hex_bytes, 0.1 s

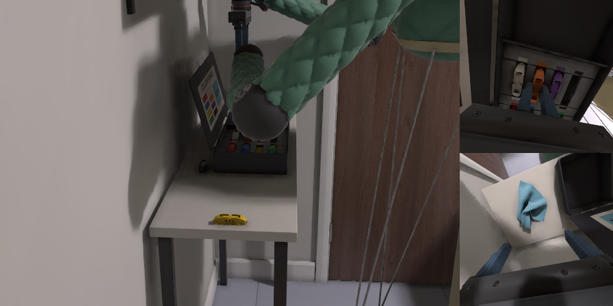R 37 338 1955, 0 100 0, -21 0 -98, 110. L 46 523 1580, 0 100 0, 99 0 -11, 17. Base. Camera 593, -1 35 94, 100 2 0

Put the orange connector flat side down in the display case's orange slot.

8008008008008008000007FD7FF822800800800FFF800800800
